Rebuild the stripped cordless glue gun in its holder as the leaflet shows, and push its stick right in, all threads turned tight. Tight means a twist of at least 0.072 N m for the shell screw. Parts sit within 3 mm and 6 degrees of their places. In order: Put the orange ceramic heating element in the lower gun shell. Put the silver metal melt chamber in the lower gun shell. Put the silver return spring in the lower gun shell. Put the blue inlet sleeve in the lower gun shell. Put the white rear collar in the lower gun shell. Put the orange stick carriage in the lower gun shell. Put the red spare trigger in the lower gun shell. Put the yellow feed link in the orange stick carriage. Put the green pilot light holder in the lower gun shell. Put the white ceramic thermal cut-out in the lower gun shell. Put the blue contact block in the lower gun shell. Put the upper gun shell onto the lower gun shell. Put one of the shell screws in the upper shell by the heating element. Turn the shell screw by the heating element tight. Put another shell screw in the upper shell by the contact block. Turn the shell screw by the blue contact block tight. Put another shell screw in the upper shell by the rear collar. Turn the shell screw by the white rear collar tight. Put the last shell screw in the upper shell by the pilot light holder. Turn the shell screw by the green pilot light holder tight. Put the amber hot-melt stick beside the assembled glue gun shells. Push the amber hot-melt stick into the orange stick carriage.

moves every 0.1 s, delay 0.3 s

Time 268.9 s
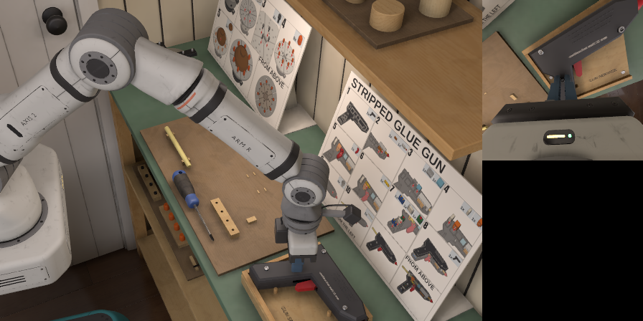C544 R527744429499600500504500400008e451633443

hold
R500499500
R500500500500488500500
R500500500500466500500
R500500500500448500500
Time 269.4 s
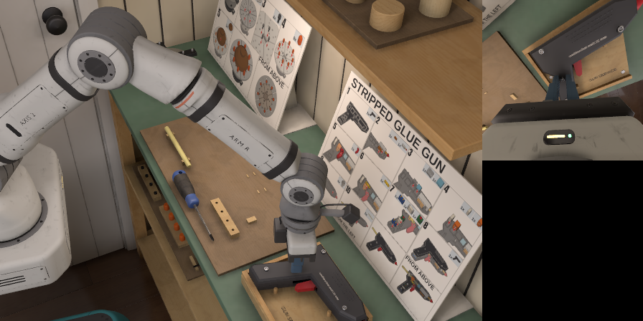C544 R527744429500600500505500400013e451633443

R500500500500441500500
R500500500500440500500
R500499500500440500500
R500499500500440500500
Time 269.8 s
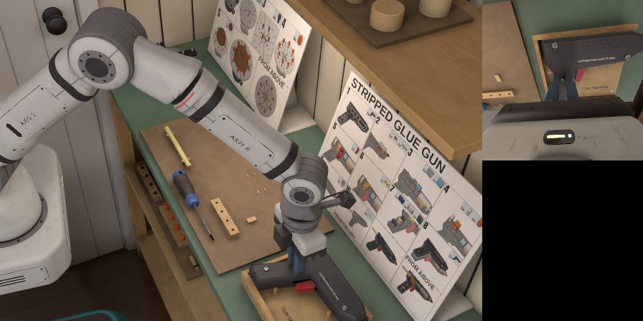C544 R527744429500600500561500420013e451633443

R500500500500440500500
R499500500500441500500
R499500500500441500500
R500499500500440500500
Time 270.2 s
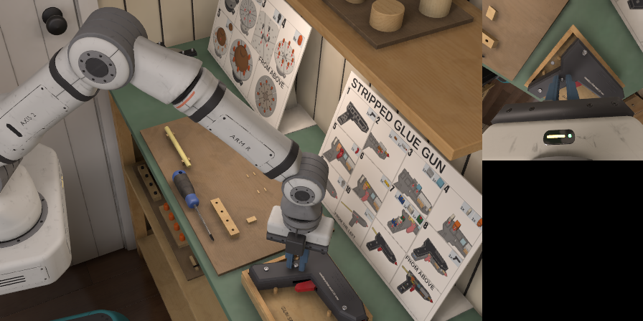C544 R527744429500600500600500492013e451633443

R500500500500440500500
R500500500500440500500
R500500500500441500500
R500499500500441500500
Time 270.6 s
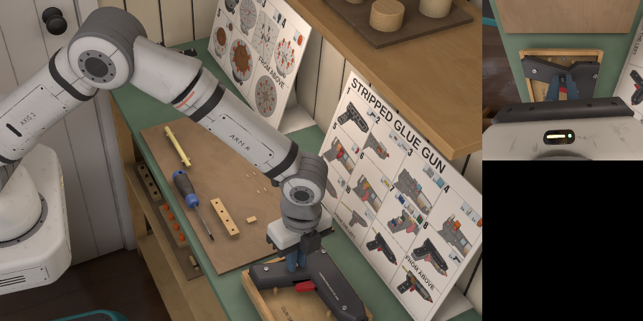C544 R527744429500600500573500568013e451633443

R500500500500440500500
R500500500500440500500
R500500500500440500500
R500499500500441500500
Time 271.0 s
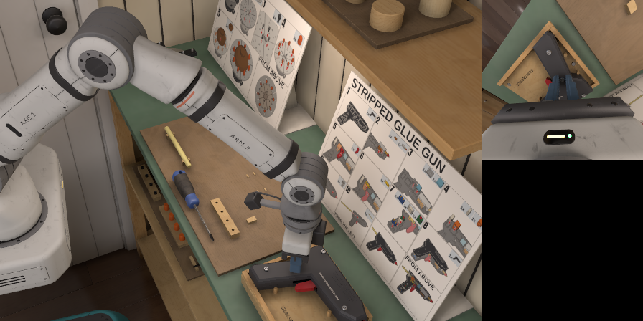C544 R527744429500600500499500600013e451633443

R499500500500441500500
R500500500500440500500
R500500500500440500500
R500499500500440500500
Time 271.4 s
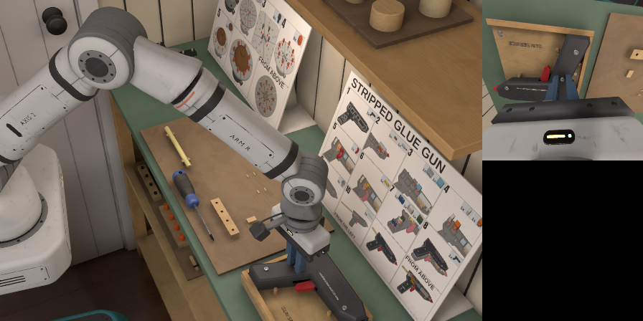C544 R527744429500600500426500567013e451633443

R499500500500440500500
R500500500500440500500
R500500500500441500500
R500499500500441500500
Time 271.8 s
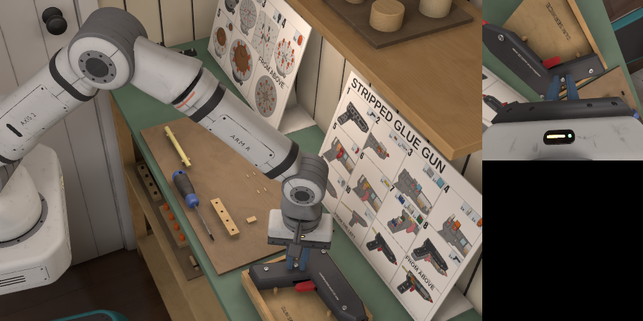C544 R527744429500600500402500479013e451633443

R499499500500440500500
R500500500500453500500
R500500500500475500500
hold
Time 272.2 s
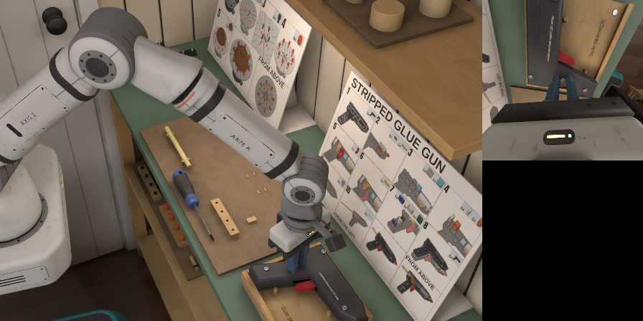C544 R527744429500600500441500419013e451633443

hold
hold
hold
R500501500500500500487
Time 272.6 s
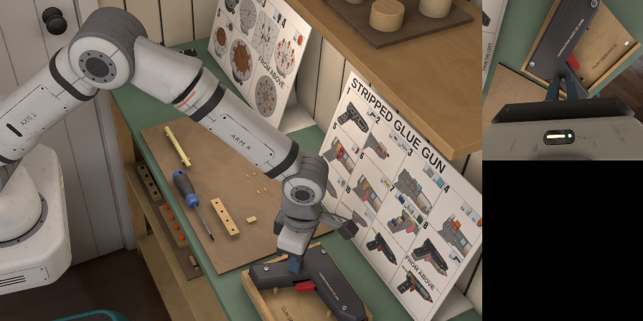C544 R527744429500600500460500408013e451633443

hold
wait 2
R500500500500504500500
R500500500500523500500
R500500500500544499500
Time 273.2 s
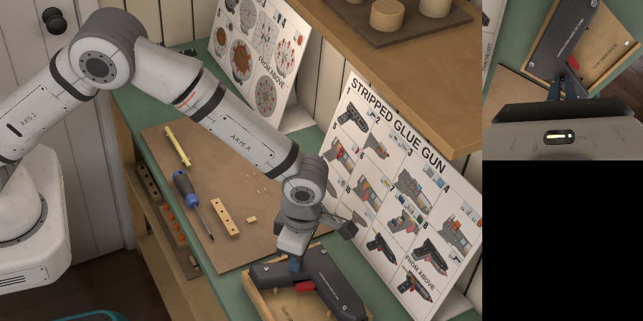C544 R527744429500600500460500408008e451633443

R500499500500557499500
R500499500500560500500
R500499500500560500500
R500499500500559500500
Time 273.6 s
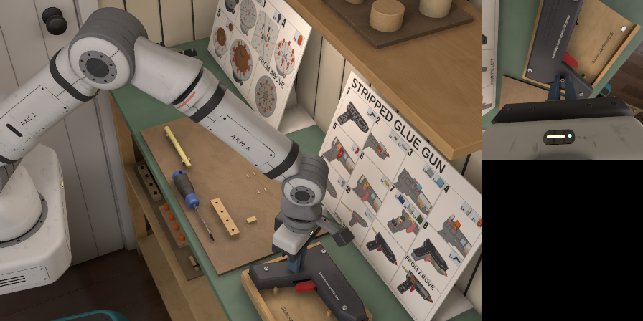C544 R527744429500600500428500431007e451633443

R500499500500559500500
R500499500500560500500
R500499500500560500500
R500499500500560500500
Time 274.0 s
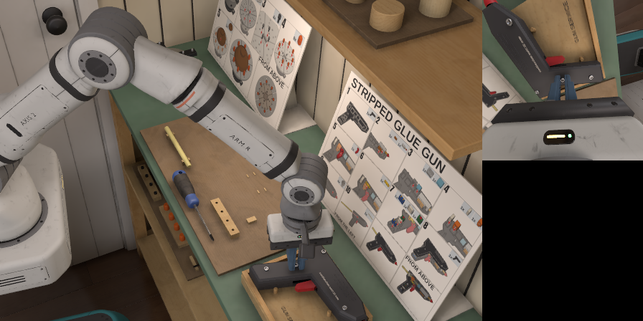C544 R527744429500600500400500507007e451633443

R500499500500560500500
R500499500500559500500
R499499500500559500500
R499499500500560500500
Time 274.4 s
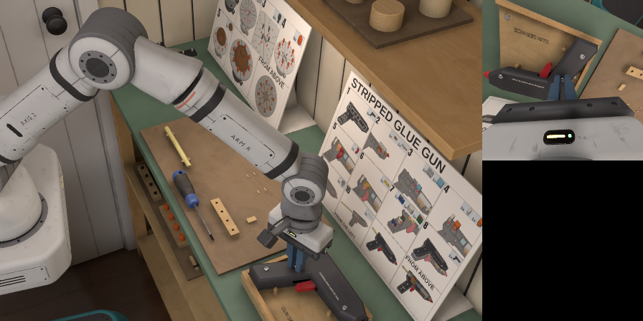C544 R527744429500600500447500585007e451633443

R499499500500560500500
R500499500500560500500
R500499500500560500500
R500499500500560500500
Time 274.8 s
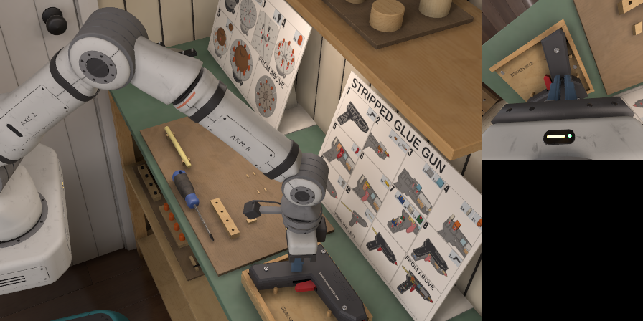C544 R527744429500600500527500596007e451633443

R500499500500559500500
R500499500500559500500
R500499500500560500500
R499499500500560500500
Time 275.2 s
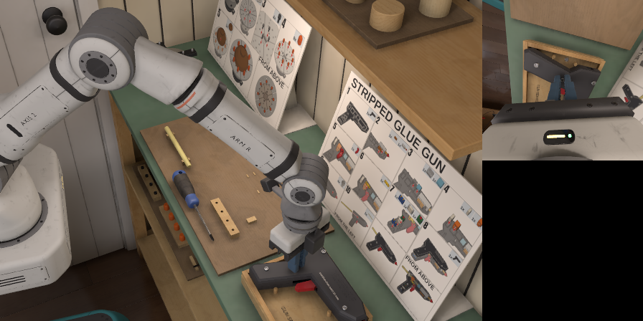C544 R527744429500600500585500553007e451633443

R499499500500560500500
R499499500500559500500
R500499500500559500500
R500499500500560500500
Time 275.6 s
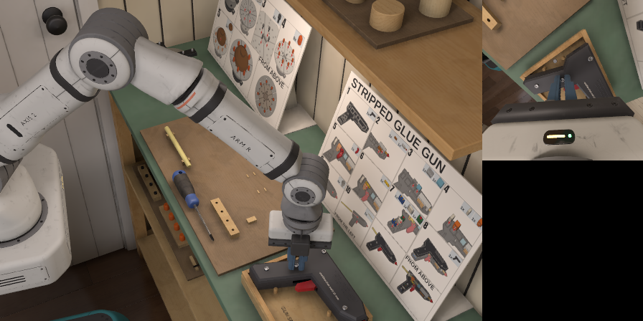C544 R527744429500600500596500474007e451633443

R500499500500560500500
R500500500500556500500
R500499500500536500500
R500499500500515500500
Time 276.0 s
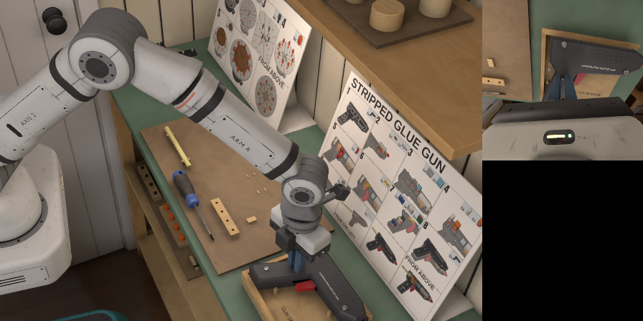C544 R527744429500600500545500411007e451633443

hold
hold
R499499500500500500510
R499499500500500500506
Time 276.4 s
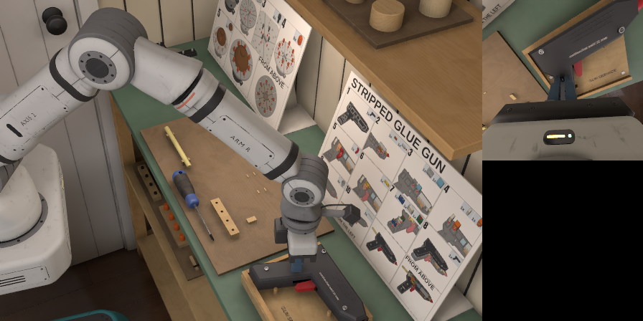C544 R527744429500600500504500400007e451633443

hold
hold
R500500500500496500500
R500500500500477500500
R500500500500456500500
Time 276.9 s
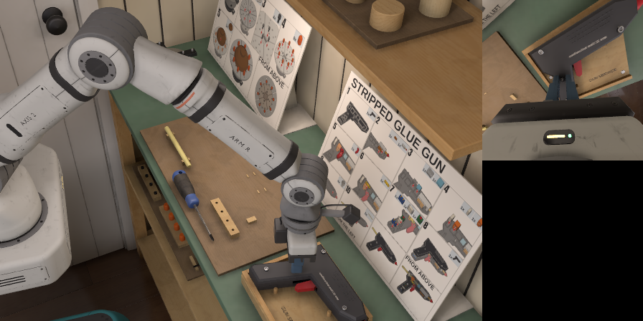C544 R527744429500600500504500400013e451633443

R500500500500443500500
R500500500500440500500
R500500500500440500500
R500500500500441500500
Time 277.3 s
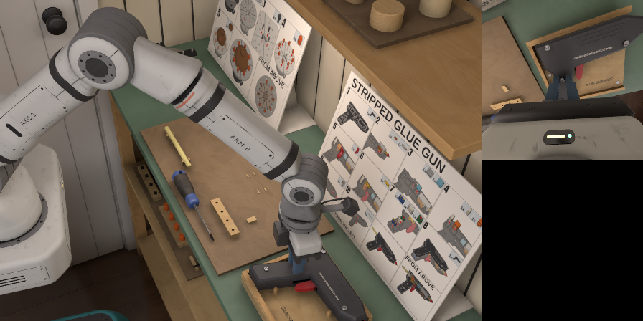C544 R527744429500600500543500410013e451633443

R500500500500441500500
R500500500500440500500
R499500500500440500500
R499499500500440500500
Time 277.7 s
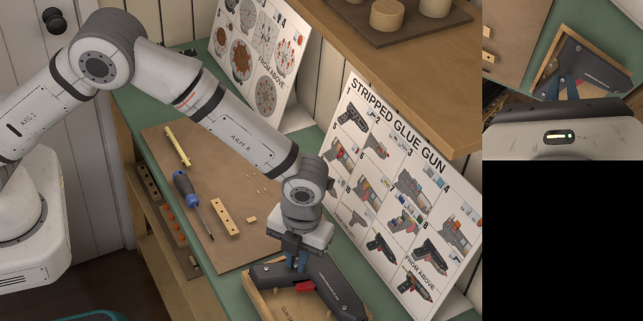C544 R527744429500600500598500481013e451633443

R500499500500440500500
R500499500500441500500
R500500500500441500500
R500500500500440500500
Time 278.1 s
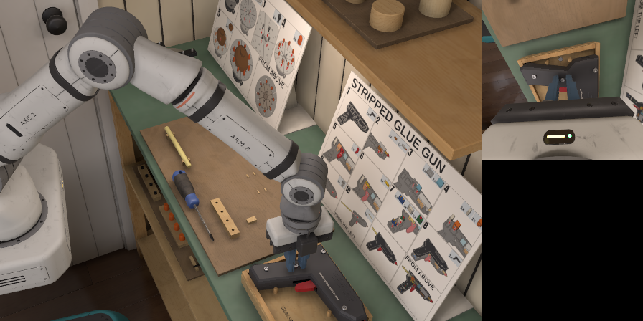C544 R527744429500600500586500552013e451633443

R500500500500440500500
R500500500500440500500
R500500500500441500500
R500500500500441500500
